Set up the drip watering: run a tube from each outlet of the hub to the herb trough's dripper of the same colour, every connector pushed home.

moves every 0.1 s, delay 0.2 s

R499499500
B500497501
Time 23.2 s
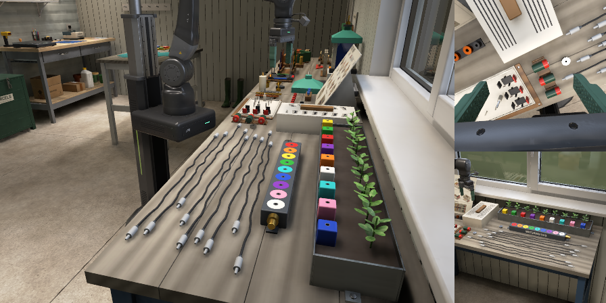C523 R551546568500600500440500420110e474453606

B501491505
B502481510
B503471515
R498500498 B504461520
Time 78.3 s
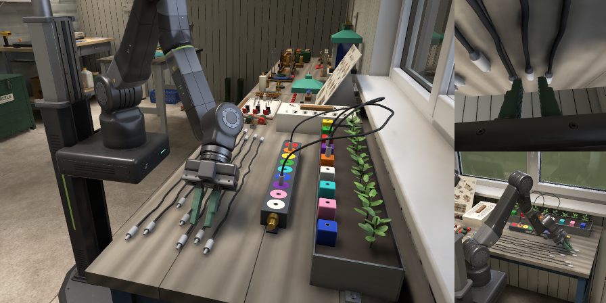C523 R485600389480571432596500472020e464482465

R499504500
hold
R500500501
R500500501500500500481
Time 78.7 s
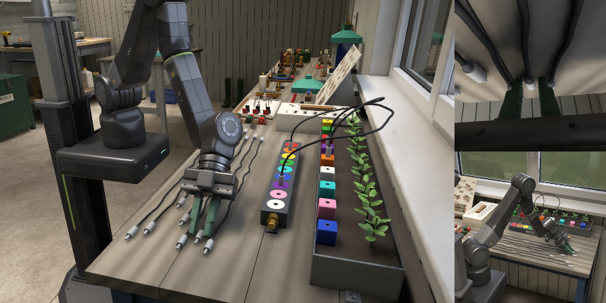C523 R485602387480571432596500472019e465483463

R499499501
hold
hold
hold
hold
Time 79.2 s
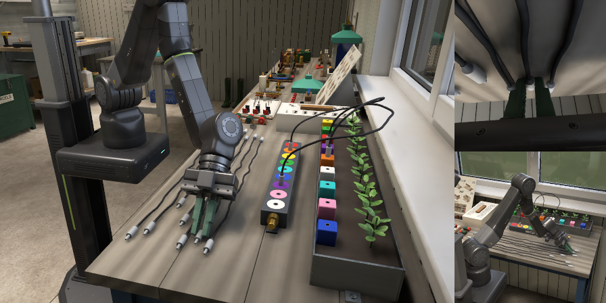C523 R485602387480571432596500472011e465484463

R501489503
R502478505502501499500
R503473506505504498500
R505474506509508497500
R509475506512510496500
R511474508515512494500
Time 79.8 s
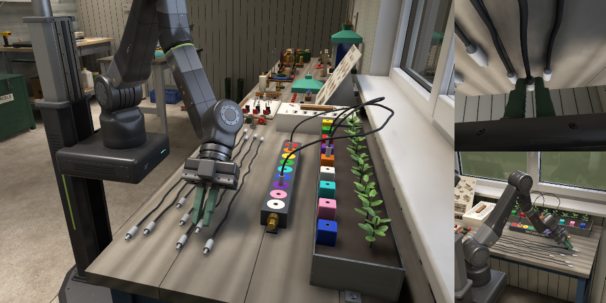C523 R486594389479575437595500468011e463478469

R514475510518515492500
R517476510520517490500
R519478510521517488500
R519480510521517486500
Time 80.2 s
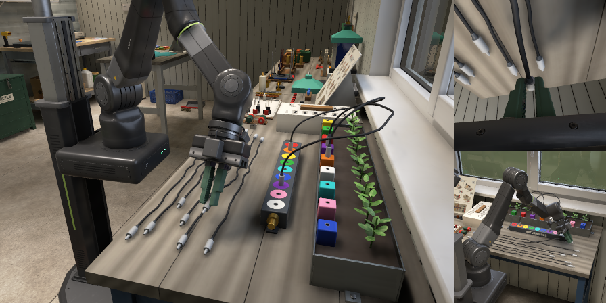C523 R492584392478589460587499451011e462475473

R519483510520518484500
R519486509519518483500
R518489508518518482500
R518491508516519481500
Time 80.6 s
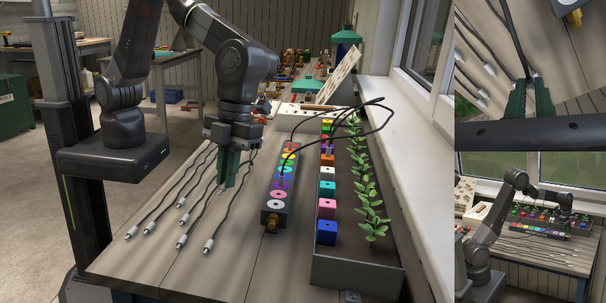C523 R500576395492599491572499430011e460476469

R518493508515519480500
R518494508514518479500
R519497509512518478500
R520500509510518477500
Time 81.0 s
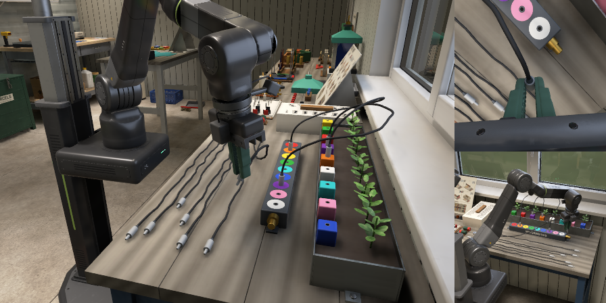C523 R509572398521597512551500414011e456476465

R521504510509518477500
R522509509508517478500
R520517507505515482500
R517525506503511486500
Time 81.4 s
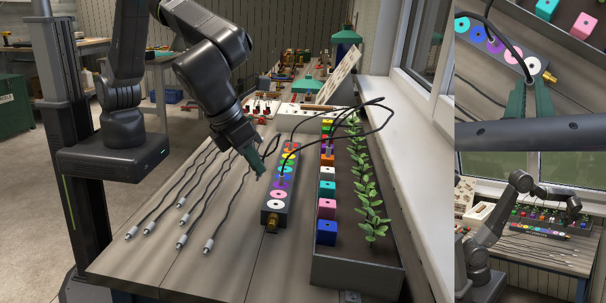C523 R518573401555582515527500404011e451475464

R511527505502506492500
R505524503
R501514502
hold
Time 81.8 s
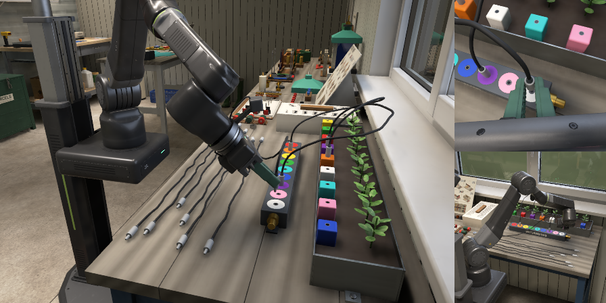C523 R525583403570571510514500401011e453479460

hold
hold
hold
R499503501
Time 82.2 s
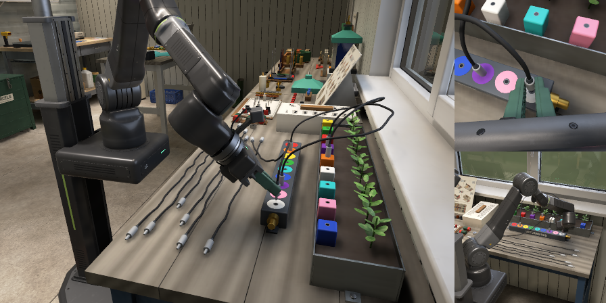C523 R525585403570571510514500401011e454479459

R499505501
R499506501
R499506501
R499508501
